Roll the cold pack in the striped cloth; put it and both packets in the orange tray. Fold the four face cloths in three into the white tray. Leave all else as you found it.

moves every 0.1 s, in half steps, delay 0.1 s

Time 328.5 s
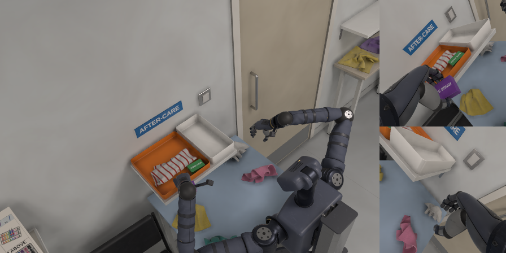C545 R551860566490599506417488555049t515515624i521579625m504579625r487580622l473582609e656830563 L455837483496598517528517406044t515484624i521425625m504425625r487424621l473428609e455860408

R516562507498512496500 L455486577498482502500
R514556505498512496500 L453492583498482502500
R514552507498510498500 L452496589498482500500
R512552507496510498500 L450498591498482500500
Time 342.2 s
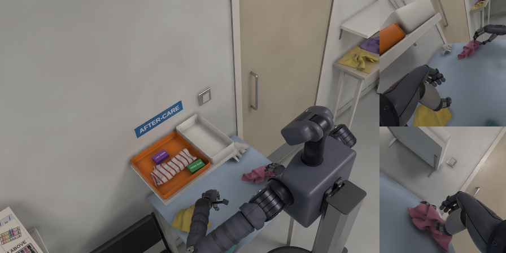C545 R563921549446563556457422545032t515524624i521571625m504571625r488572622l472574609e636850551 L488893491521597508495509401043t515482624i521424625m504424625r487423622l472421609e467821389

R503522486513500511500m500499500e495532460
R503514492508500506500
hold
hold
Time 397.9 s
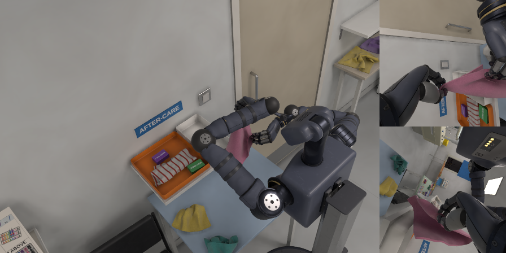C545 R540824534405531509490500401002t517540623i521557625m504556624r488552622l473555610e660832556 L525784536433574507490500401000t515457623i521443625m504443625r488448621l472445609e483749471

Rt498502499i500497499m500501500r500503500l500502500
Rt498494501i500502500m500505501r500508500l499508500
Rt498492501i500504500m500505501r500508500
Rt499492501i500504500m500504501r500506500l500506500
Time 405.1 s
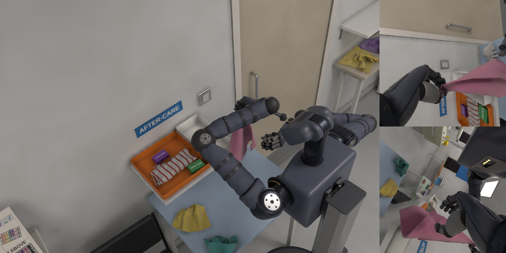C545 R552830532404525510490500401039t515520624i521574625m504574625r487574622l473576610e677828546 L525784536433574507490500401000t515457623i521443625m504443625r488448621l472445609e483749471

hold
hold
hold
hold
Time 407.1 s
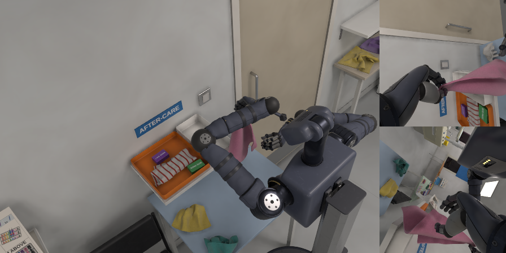C545 R552830532404525510490500401039t515520624i521574625m504574625r487574622l473576610e677828546 L525784536433574507490500401000t515457623i521443625m504443625r488448621l472445609e483749471

hold
hold
hold
hold
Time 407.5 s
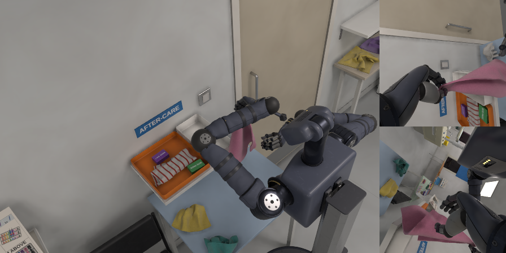C545 R552830532404525510490500401039t515520624i521574625m504574625r487574622l473576610e677828546 L525784536433574507490500401000t515457623i521443625m504443625r488448621l472445609e483749471

hold
hold
hold
hold
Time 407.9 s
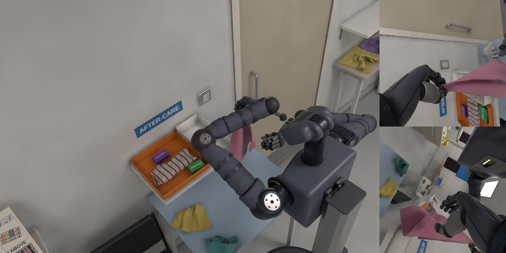C545 R552830532404525510490500401039t515520624i521574625m504574625r487574622l473576610e677828546 L525784536433574507490500401000t515457623i521443625m504443625r488448621l472445609e483749471

hold
hold
hold
hold
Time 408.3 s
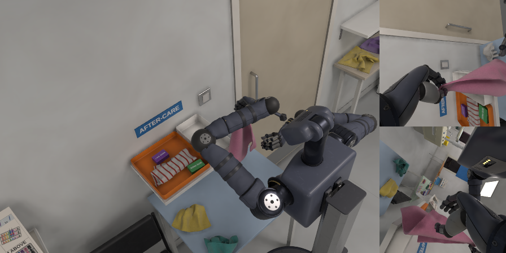C545 R552830532404525510490500401039t515520624i521574625m504574625r487574622l473576610e677828546 L525784536433574507490500401000t515457623i521443625m504443625r488448621l472445609e483749471

hold
hold
hold
hold
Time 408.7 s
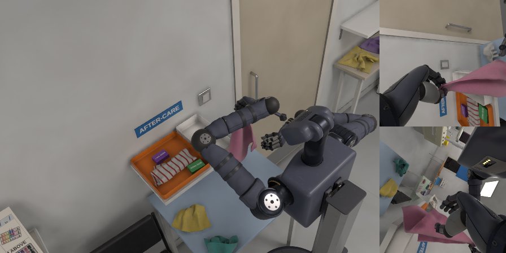C545 R552830532404525510490500401039t515520624i521574625m504574625r487574622l473576610e677828546 L525784536433574507490500401000t515457623i521443625m504443625r488448621l472445609e483749471

hold
hold
hold
hold
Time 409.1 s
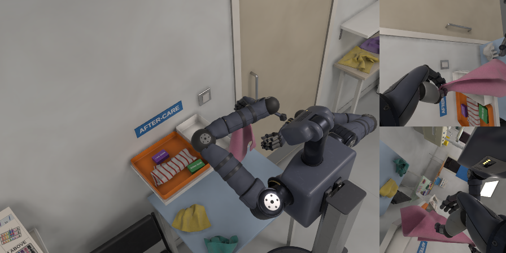C545 R552830532404525510490500401039t515520624i521574625m504574625r487574622l473576610e677828546 L525784536433574507490500401000t515457623i521443625m504443625r488448621l472445609e483749471

hold
hold
hold
hold
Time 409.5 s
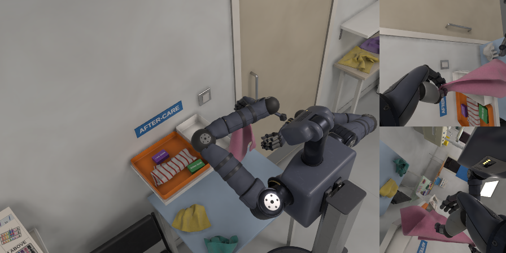C545 R552830532404525510490500401039t515520624i521574625m504574625r487574622l473576610e677828546 L525784536433574507490500401000t515457623i521443625m504443625r488448621l472445609e483749471

hold
hold
hold
hold
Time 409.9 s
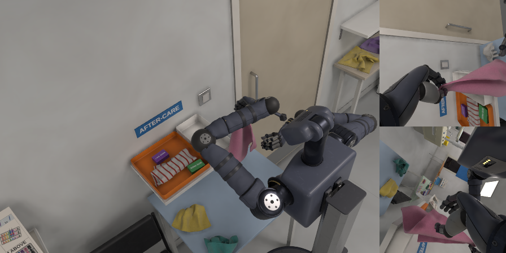C545 R552830532404525510490500401039t515520624i521574625m504574625r487574622l473576610e677828546 L525784536433574507490500401000t515457623i521443625m504443625r488448621l472445609e483749471

hold
hold
hold
hold
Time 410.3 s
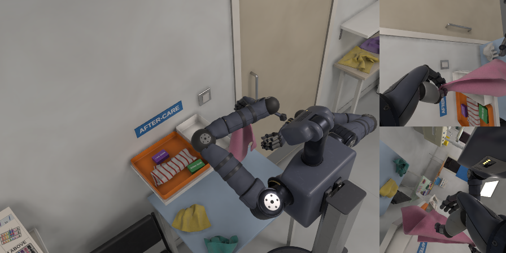C545 R552830532404525510490500401039t515520624i521574625m504574625r487574622l473576610e677828546 L525784536433574507490500401000t515457623i521443625m504443625r488448621l472445609e483749471

hold
hold
hold
hold
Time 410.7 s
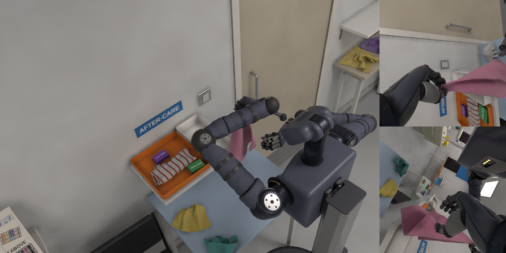C545 R552830532404525510490500401039t515520624i521574625m504574625r487574622l473576610e677828546 L525784536433574507490500401000t515457623i521443625m504443625r488448621l472445609e483749471

L498488500500498500500e507482490
L494474500500494500500e513464481
R498498502 L486454503500486500500e521454477
R498498504500502500500 L478440507500480500500e530448474
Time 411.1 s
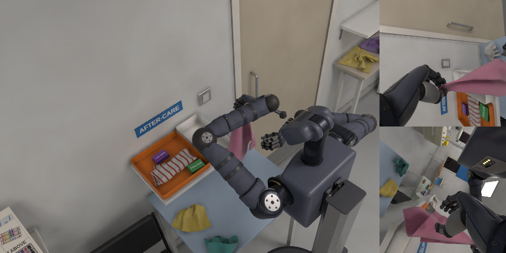C545 R552830533404525510490500401039t515520624i521574625m504574625r487574622l473576610e676828546 L524780536433574504493500400000t515457623i521443625m504443625r488448621l472445609e485746469

R496496508500504498500 L471438510500476500500e529456482
R491494509500504496500 L465444512500474500500e525470492
R481492517500504496500 L455454517500470500500e529470492
R469488522498508496500 L444460523500468500500e530472494
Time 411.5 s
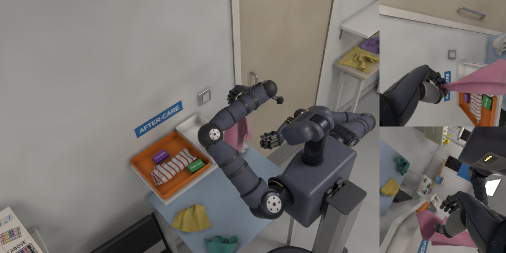C545 R550829534404526512487501401039t515520624i521574625m504574625r487574622l473576610e675827547 L517768538434574492512499401000t515458623i521443625m504443625r488448621l472445609e490737465

R456484527498512496500 L436464528502466500500e526486506
R450480531498514496500 L432470532502466500500e523498517
R446476529498516494500 L434478532500468502500
R444474527498518494500 L434486532500470502500
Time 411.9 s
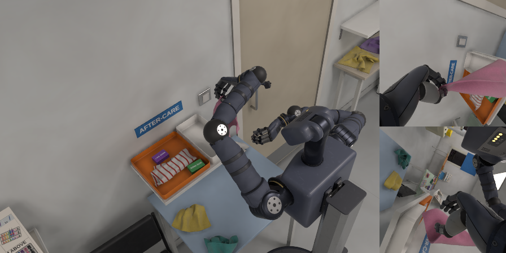C545 R540825541407530521478500402039t515520624i521574625m504574625r487574622l473576610e666829554 L503760543438575475537500407000t515458623i521443625m504443625r488448621l472445609e496733466

R439472520498522494500 L436492532500472502500
R435470514498524494500r500501500l500501500 L438494532500474500500
R431466508498526494500 L440494532502478500500
R430466504496528494500t500499500i500501500 L446496529502480502500
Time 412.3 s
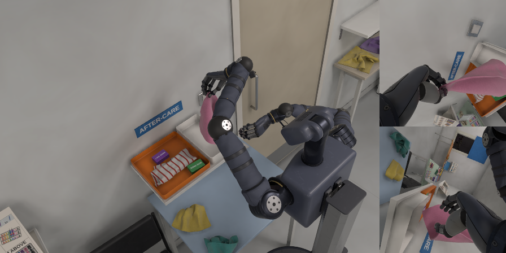C545 R527819545413535535463501407039t515520624i521574625m504574625r487574622l473576610e651830562 L490758550445575462556499417000t515458623i521443625m504443625r488448621l472445609e500736473

R434468502496530496500 L459498519500484502500
R438470502498532496500 L473498512500488502500e508520525
R442472500498534496500 L482498507502490502500e503520520
R444476496496534496500m500501500r500501500l500501500 L484500503500492500500e505516516
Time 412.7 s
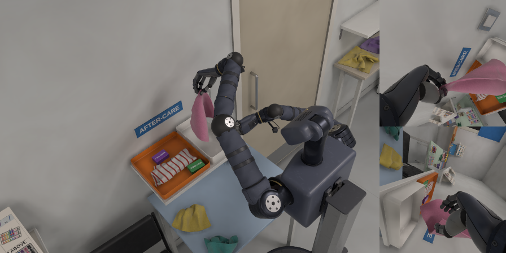C545 R513813547425539553443501418040t514519624i521575625m504574625r487575622l473577610e627833566 L482758554449574456565500424000t514458623i521443625m504443625r488448621l472445609e504741480

R446478497496534496500 L486500503500494500500
R450478497496534496500 L490500503500494502500
R456478495496534496500 L494500504500496502500
R462478492496534498500t501499501m500501500 L498500502500498500500
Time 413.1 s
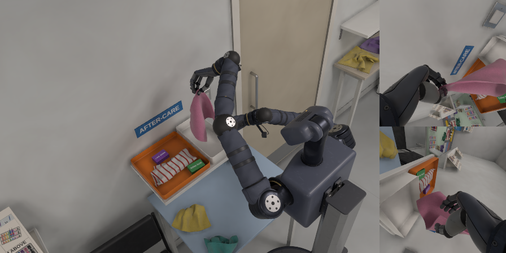C545 R502808547441543569424501435041t514519624i521575625m504575625r487576622l473577610e604832563 L479758554451574454569500428000t514458623i521444625m504443625r488448621l472445609e505744483

R468478492496534498500
R473478490496532498500i500501500e429468481
R479478491498530500500e444456492
R484480493498526500500
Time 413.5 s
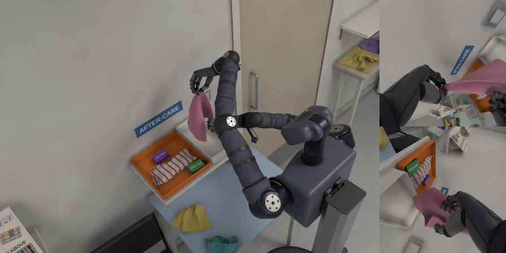C545 R496803545461546580410500456043t515518625i521575625m504576626r487576622l473577610e586827559 L479758554452574453569500428000t514458623i521444625m504443625r488448621l472445609e506744484

R490486497498518498500
R496492498498510498500 L500498500
hold
hold
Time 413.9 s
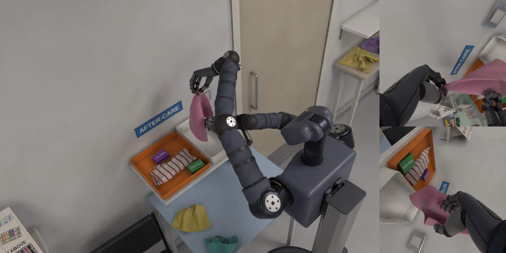C545 R494800545471547583406501467043t515518625i521576625m504576626r487576622l473577610e578821557 L478758554452574453569500428000t514458623i521444625m504443625r488448621l472445609e506744483

R500500500
hold
hold
L500500500
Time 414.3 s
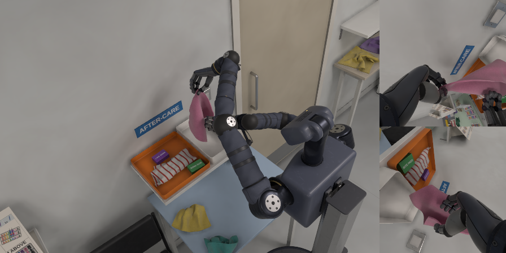C545 R494800545471547583406501467043t515518625i521576625m504576626r487576622l473577610e578821557 L479758554452574453569500428000t514458623i521444625m504443625r488448621l472445609e505744483

hold
hold
hold
hold
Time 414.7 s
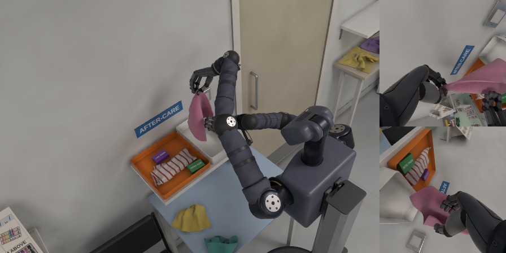C545 R494800545471547583406501467043t515518625i521576625m504576626r487576622l473577610e578821557 L479758554452574453569500428000t514458623i521444625m504443625r488448621l472445609e506744483

hold
hold
hold
hold
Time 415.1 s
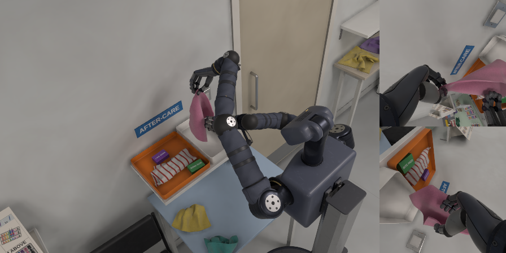C545 R494800545471547583406501467043t515518625i521576625m504576626r487576622l473577610e578821557 L479758554452574453569500428000t514458623i521444625m504443625r488448621l472445609e506744483

hold
hold
hold
hold
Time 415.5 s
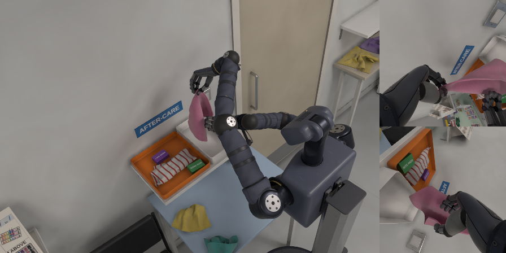C545 R494800545471547583406501467043t515518625i521576625m504576626r487576622l473577610e578821557 L479758554452574453569500428000t514458623i521444625m504443625r488448621l472445609e506744483

hold
hold
hold
hold
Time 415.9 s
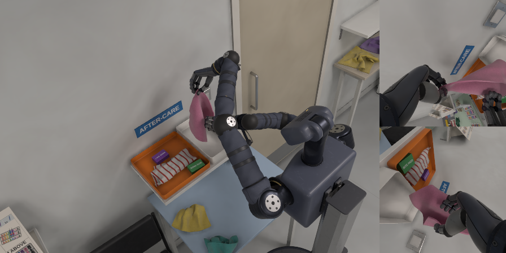C545 R494800545471547583406501467043t515518625i521576625m504576626r487576622l473577610e578821557 L479758554452574453569500428000t514458623i521444625m504443625r488448621l472445609e506744483

hold
hold
hold
hold
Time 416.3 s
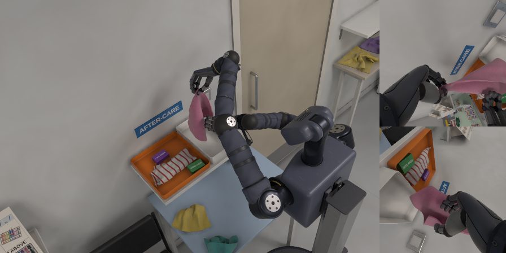C545 R494800545471547583406501467043t515518625i521576625m504576626r487576622l473577610e578821557 L479758554452574453569500428000t514458623i521444625m504443625r488448621l472445609e506744483

hold
hold
hold
hold
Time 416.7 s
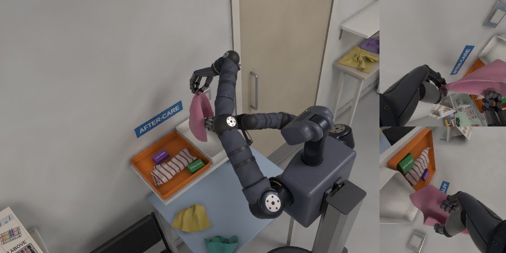C545 R494800545471547583406501467043t515518625i521576625m504576626r487576622l473577610e578821557 L479758554452574453569500428000t514458623i521444625m504443625r488448621l472445609e506744483

hold
hold
hold
hold
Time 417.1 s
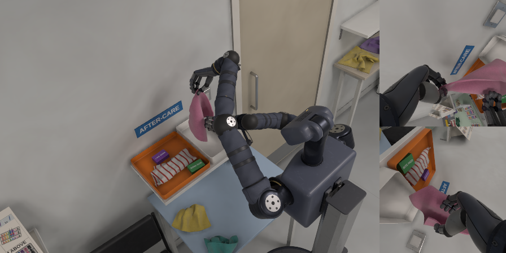C545 R494800545471547583406501467043t515518625i521576625m504576626r487576622l473577610e578821557 L479758554452574453569500428000t514458623i521444625m504443625r488448621l472445609e506744483

hold
hold
hold
hold
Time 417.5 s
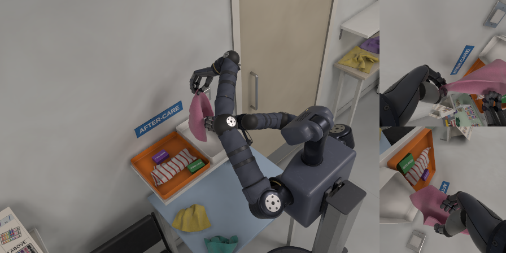C545 R494800545471547583406501467043t515518625i521576625m504576626r487576622l473577610e578821557 L479758554452574453569500428000t514458623i521444625m504443625r488448621l472445609e506744483

hold
R500500500500502500500i500499501m500499500
R497504508502504500500i500499501
R497510518502504502500t500502500i500497500m500497500r500498500l500498500
R494516532502508502500m500498500
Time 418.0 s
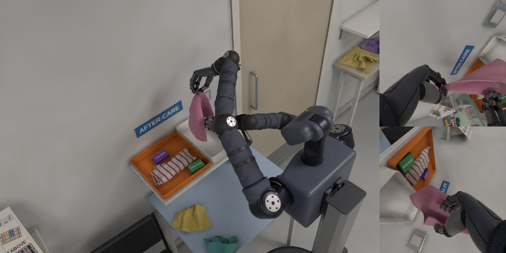C545 R494801546472547584405501468042t515518625i521575626m504575625r487576622l473577610e578821557 L479758554452574453569500428000t514458623i521444625m504443625r488448621l472445609e506744483

R491518540504510500500t500503500i500497500m500497500r500497500
R492518538504510500500t500505499i500496500m500499500r500495500l500495500
R492516532502508500500t500501500i500499500r500497500l500498500
R495512522502506500500t500501500m500499500r500500499
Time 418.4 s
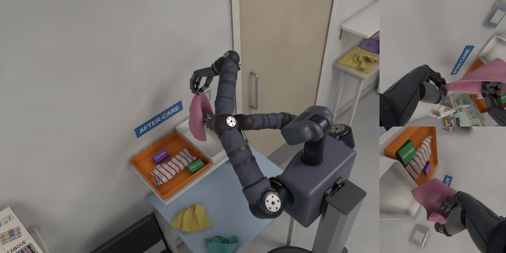C545 R493804553477545587403500474035t515522625i521571626m504572625r487572622l473574610e580822557 L479758554452574453569500428000t514458623i521444625m504443625r488448621l472445609e506744483

R497506512r500501500
Rr500501500
R500500502
Rt500501500i500499500r500497500l500497500
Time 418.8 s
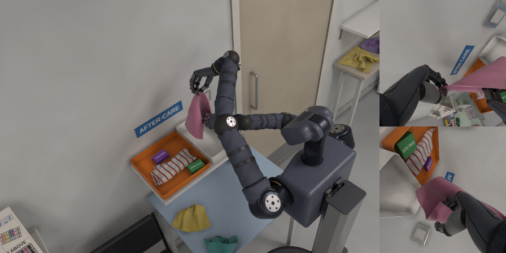C545 R492806557480544587403501477034t515522625i521572626m504571625r487572622l473573610e581823558 L479758554452574453569500428000t514458623i521444625m504443625r488448621l472445609e506744483

Rt500506499i500496499m500498499r500494500l500494500
Rt500504500i500496500m500496500r500497500l500498500
Rt500503500i500498500m500499500r500496500l500496500
Rt500506499i500497500m500498500r500497500
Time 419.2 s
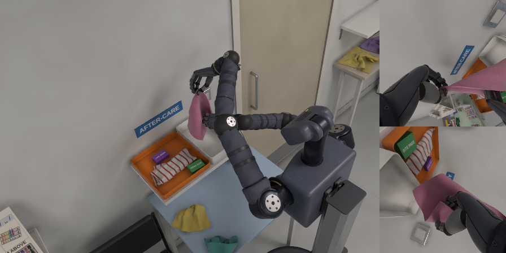C545 R492806557480544587403501477028t516526624i521568625m504569625r487567622l473569610e581823558 L479758554452574453569500428000t514458623i521444625m504443625r488448621l472445609e506744483

Rt500501500i500499500m500499500r500497500l500496500
Rt500504499i500497499m500498500r500497500l500497500
Rt499499500i500499500m500501500r500498500
Rt500503500i500498500m500499500r500498500
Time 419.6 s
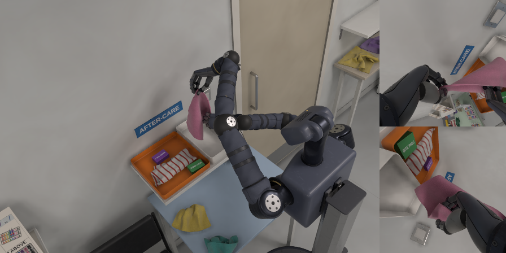C545 R492806557480544587403501477022t516530624i521566625m504567625r487564622l473565610e581823558 L479758554452574453569500428000t514458623i521444625m504443625r488448621l472445609e506744483

Rt500499500m500497500r500502500l500502500
Rt500501500m500499500r500499500l500499500
Rt500506498i500497499m500498499r500498500l500497500
Rt500501500i500499500m500499500r500497500
